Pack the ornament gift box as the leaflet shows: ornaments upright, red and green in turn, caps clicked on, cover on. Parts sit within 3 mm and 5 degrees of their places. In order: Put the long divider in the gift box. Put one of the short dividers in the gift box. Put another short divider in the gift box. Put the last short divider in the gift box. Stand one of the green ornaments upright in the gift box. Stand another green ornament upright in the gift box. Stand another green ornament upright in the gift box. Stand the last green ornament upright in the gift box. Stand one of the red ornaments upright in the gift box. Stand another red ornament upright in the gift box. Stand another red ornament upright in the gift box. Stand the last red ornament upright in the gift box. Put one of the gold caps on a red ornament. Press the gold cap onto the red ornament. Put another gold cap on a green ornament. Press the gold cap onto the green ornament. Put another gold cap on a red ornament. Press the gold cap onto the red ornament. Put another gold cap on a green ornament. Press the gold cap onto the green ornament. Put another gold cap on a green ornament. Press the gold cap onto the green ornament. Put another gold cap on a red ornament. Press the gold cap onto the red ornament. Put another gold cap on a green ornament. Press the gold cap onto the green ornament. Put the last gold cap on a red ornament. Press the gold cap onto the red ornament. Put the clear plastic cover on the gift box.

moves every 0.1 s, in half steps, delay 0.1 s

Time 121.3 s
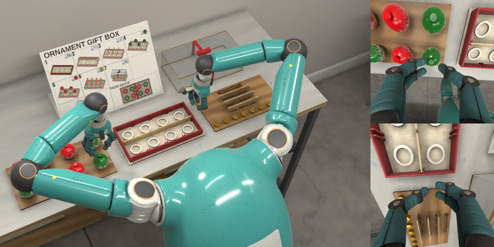C552 R531871565495600508452490587013t500484646i512514646m488514646e605795561 L443859501497600500588503547023t500521645i512481647m488481647e405806439

R591502563e583516472
R591504563501502498500
R591502563
R581504552
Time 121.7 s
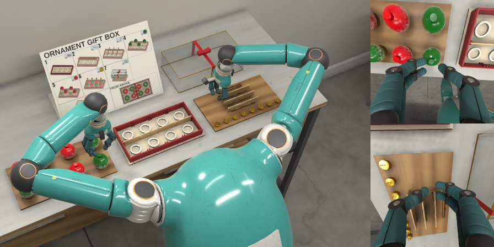C552 R554872580496600509453490588013t500484646i512514646m488514646e627800553 L443859501497600500588503547023t500521645i512481647m488481647e405806439

R559502538
R533500522
hold
R501500503
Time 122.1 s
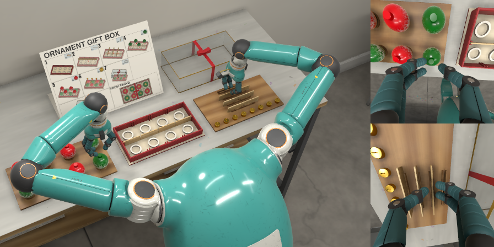C552 R562872586496600509453490588013t500484646i512514646m488514646e632802550 L443859501497600500588503547023t500521645i512481647m488481647e405806439

hold
hold
R497510501
R496520503
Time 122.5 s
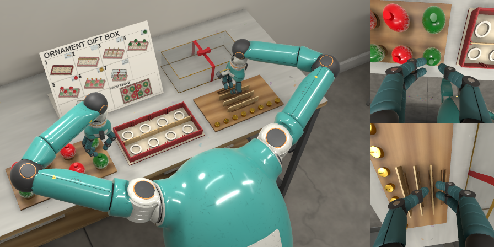C552 R562872586496600509453490588013t500484646i512514646m488514646e632802550 L443859501497600500588503547023t500521645i512481647m488481647e405806439

R496526503
R499526502t500504500i500497500m500496500
R500522500t500505500i500496500
R500514500t500505500i500496500m500496500
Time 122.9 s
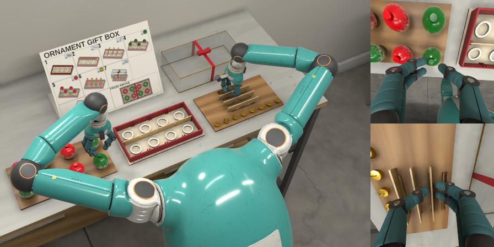C552 R562878587496600509453490588008t500487646i512513646m488512646e631803552 L443859501497600500588503547023t500521645i512481647m488481647e405806439

Rt500505500i500496500m500495500
R500502500t500505500i500496500
Rt500505500i500496500m500495500
Rt500500499i500495500m500500499
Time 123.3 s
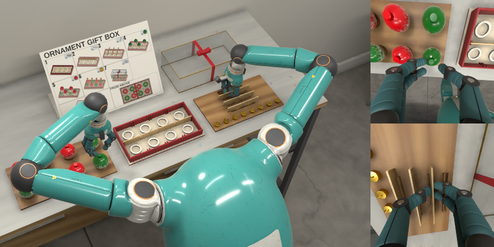C552 R562879587496600509453490588000t500491646i512509647m488509647e631804552 L443859501497600500588503547023t500521645i512481647m488481647e405806439

Rt500506497i500496498m500496498
Rt500516491i500489494m500488494
Rt500525486i500483491m500481491
Rt500526484i500481490m500480490
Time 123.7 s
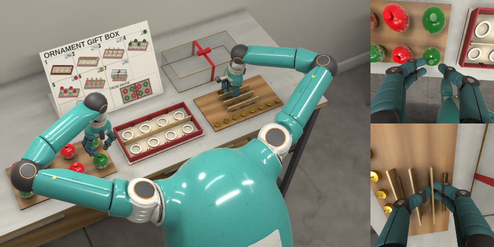C552 R562879587496600509453490588000t500493645i512507646m488507646e631804552 L443859501497600500588503547023t500521645i512481647m488481647e405806439

R500496500
R500482500
R497468496t500524485
R483462486500490500500
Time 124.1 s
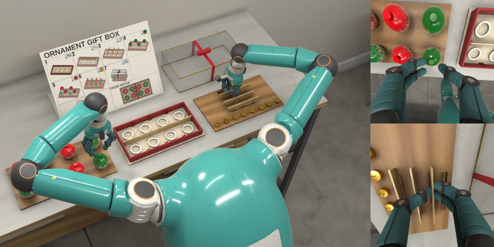C552 R562876586496600509453490588000t500493644i512507646m488507646e631803551 L443859501497600500588503547023t500521645i512481647m488481647e405806439

R464466474498478499500e483484507
R446478462498468499500e470480513
R434486453500464500500e461482518
R432492450500462500500
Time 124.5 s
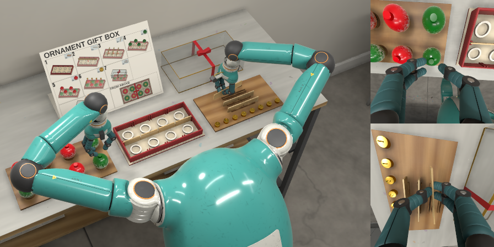C552 R553870580495600508438491578000t500493644i512507646m488507646e628800553 L443859501497600500588503547023t500521645i512481647m488481647e405806439

R431496447500462500500
R430498449500464500500
R430500449500462500500
R430502449499462502500e438488519
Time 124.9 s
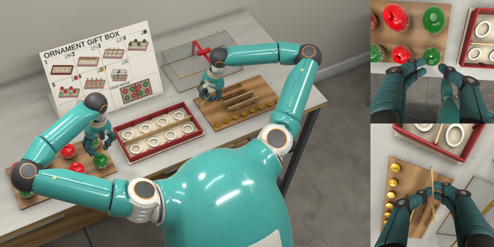C552 R538870569493600506419491557000t500493644i512507646m488507646e617798558 L443859501497600500588503547023t500521645i512481647m488481647e405806439

R430502449499464502500e437486516
R432500450500464500500
R432500450498462499500
R432502450498462499500
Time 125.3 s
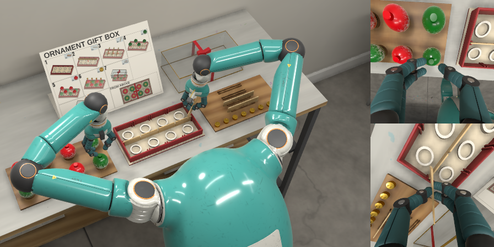C552 R521870556492600503405491529000t500493644i512507646m488507646e599795562 L443859501497600500588503547023t500521645i512481647m488481647e405806439

R430502449499462502500
R431502447499462502500e425492501
R432500450500464500500e422494497
R432500450500464500500e425500496
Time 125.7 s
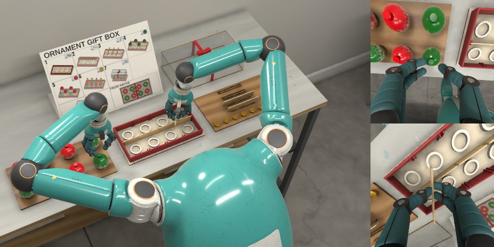C552 R506870545491600500400491501000t500493644i512507646m488507646e582795563 L443859501497600500588503547023t500521645i512481647m488481647e405806439

R432502450500462500500
R430500449499462502500
R431502447499464502500
R432502450502464501500
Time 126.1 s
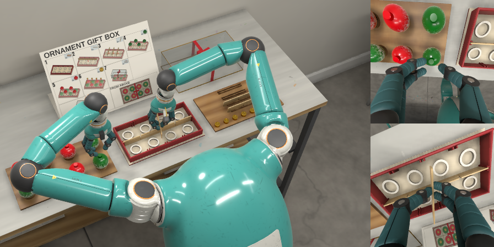C552 R491870534492600497404491474000t500493644i512507646m488507646e565797561 L443859501497600500588503547023t500521645i512481647m488481647e405806439

R437502453502464501500e431504477
R450500462499472502500
R468500476499482502500
R485500490500492500500
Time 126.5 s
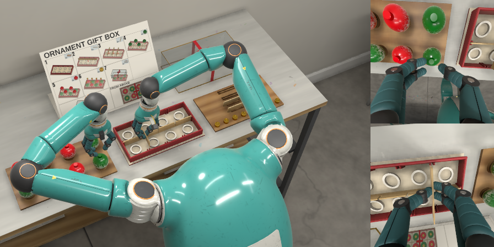C552 R480871526492600496411491455000t500493644i512507646m488507646e554798557 L443859501497600500588503547023t500521645i512481647m488481647e405806439

R495500497
hold
hold
R504506500506500506500t500523486i500480489
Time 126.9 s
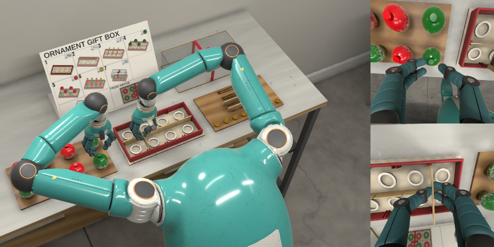C552 R479871525492600496412491453000t500493644i512507646m488507646e552798556 L443859501497600500588503547023t500521645i512481647m488481647e405806439

R507512499509498509500
R505512498505498507500
R503512499
R501510498
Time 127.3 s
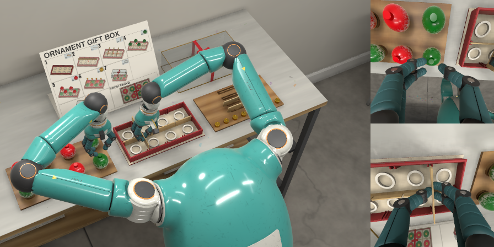C552 R480873525488599499413489452000t500493645i512507646m488507646e553798557 L443859501497600500588503547023t500521645i512481647m488481647e405806439

R502506496
R502506496498500499500
R500510500496500498500
R498514504495500497500
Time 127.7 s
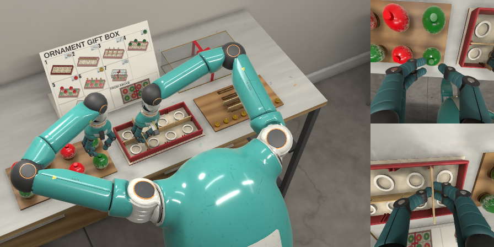C552 R480875524488599498413489452000t500493645i512507646m488507646e553800557 L443859501497600500588503547023t500521645i512481647m488481647e405806439

R498516504493500496500
R499518502
R499518502
R500516500
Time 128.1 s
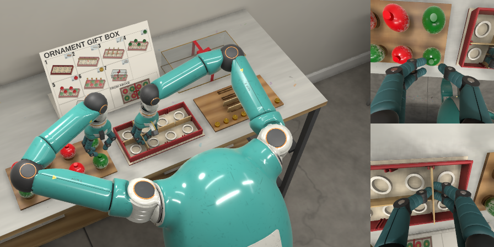C552 R480879525490599495413489452000t500493645i512507646m488507646e552803558 L443859501497600500588503547023t500521645i512481647m488481647e405806439

R500512500
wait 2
Rt500518491i500485493m500485493
Rt500506497i500495498m500495498
Rt500499500i500501500m500501500
Rt500498500i500502500m500502500
Rt500497500i500503500m500503500
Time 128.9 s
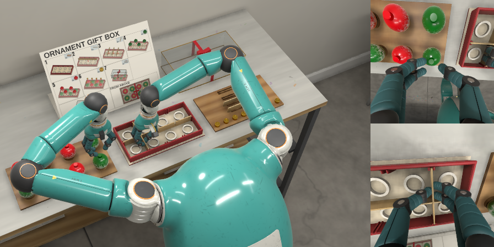C552 R480880525490599495413489452000t500492645i512509646m488509646e552804558 L443859501497600500588503547023t500521645i512481647m488481647e405806439

Rt500496500i500504500m500504500
Rt500494500i500505500m500505500
hold
hold
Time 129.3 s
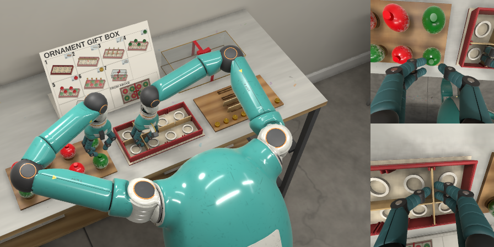C552 R480880525490599495413489452007t500488645i512512646m488512646e552804558 L443859501497600500588503547023t500521645i512481647m488481647e405806439

hold
R500498500
R500482500
R504466502500502500500e507474495
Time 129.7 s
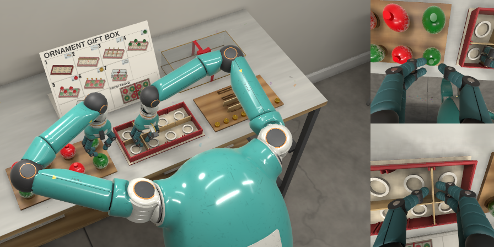C552 R480879525490599495413489452013t500485645i512514646m488514646e552803558 L443859501497600500588503547023t500521645i512481647m488481647e405806439

R518462512500512500500
R538468523500522500500
R555478534498532499500
R567488540498536499500
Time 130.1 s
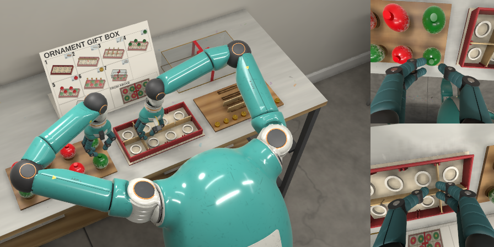C552 R485872528489599496408489463013t500485645i512515646m488514646e558798559 L443859501497600500588503547023t500521645i512481647m488481647e405806439

R574494544500538500500e578484515
R574498544501538498500e578484510
R571498545499536497500e578490508
R571500545498536499500
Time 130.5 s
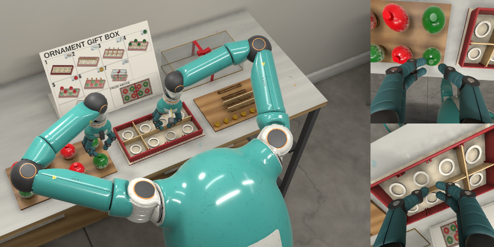C552 R503871539489599499401489493013t500485645i512515646m488514646e579795563 L443859501497600500588503547023t500521645i512481647m488481647e405806439

R571500545500538500500
R573502546501538498500
R574502544499538497500
R572502543498536499500e576500489
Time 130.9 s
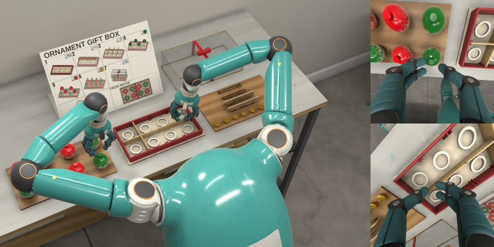C552 R519871549490599502403489522013t500485645i512515646m488514646e596796563 L443859501497600500588503547023t500521645i512481647m488481647e405806439

R571502545500536500500e577500484
R571502545501538498500e573504482
R573502546499538497500e571512481
R571502545498536499500e569510478
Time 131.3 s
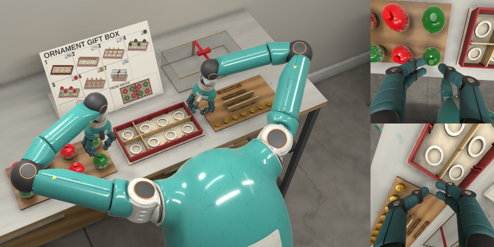C552 R534871559491599505413490548013t500485645i512515646m488514646e613797559 L443859501497600500588503547023t500521645i512481647m488481647e405806439

R572502543500538500500
R572502543501538498500
R573502546501536498500
R573502546498536499500
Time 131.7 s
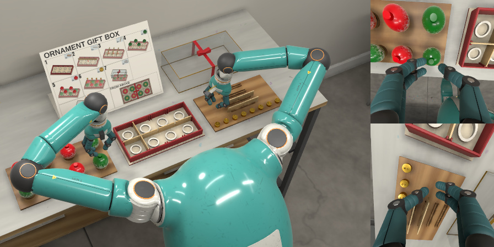C552 R550872569493600507429490570013t500485645i512515646m488514646e627800553 L443859501497600500588503547023t500521645i512481647m488481647e405806439

R572502543498538499500
R567502540501536498500
R553502533501526498500
R535500523500518500500
